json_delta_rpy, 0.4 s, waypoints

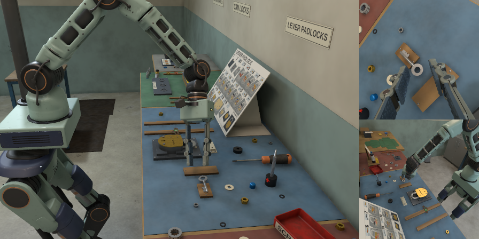R 521 -241 70, -5 -53 -85, -83 50 -26, 40. Base. Camera 362 -1042 590, 11 90 -43, 99 -12 1

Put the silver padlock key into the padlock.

{"arm": {"position": {"x": 11.9, "y": -16.4, "z": -17.8}, "rotation": {"roll": -11.4, "pitch": 12.0, "yaw": 26.7}}, "base": {"forward": 0.0, "left": -0.2, "turn_left": 0.0}}
